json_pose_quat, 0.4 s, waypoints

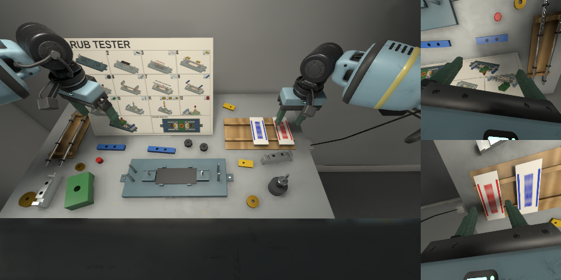R 547 -258 68, 0 0 -100, 0 100 0, 57. L 519 328 120, 0 0 -100, 36 93 0, 110. Base. Head 0 56. Camera 169 0 514, 56 0 -83, 0 -100 0
{"right": {"position": [0.547, -0.258, 0.068], "rotation": [0.000, 0.002, 1.000, -0.001], "gripper": 0.057}, "left": {"position": [0.519, 0.328, 0.120], "rotation": [0.001, 0.182, 0.983, 0.001], "gripper": 0.110}, "base": [0.000, 0.000, 0.000], "head": [0.001, 0.976]}

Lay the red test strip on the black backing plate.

{"right": {"position": [0.546, -0.255, 0.028], "rotation": [0.000, -0.003, 1.000, -0.001]}, "head": [0.000, 0.975]}
